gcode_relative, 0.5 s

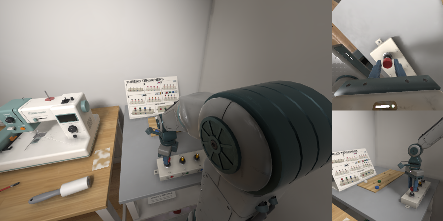R 363 32 100, 0 0 -100, 84 -54 0, 36. Base. Camera 9 128 633, 79 -20 -57, -25 -97 0

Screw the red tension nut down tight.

G91 G1 X0.0 Y-0.3 Z-0.1 A-0.1 B-0.1 C58.9 S35.8
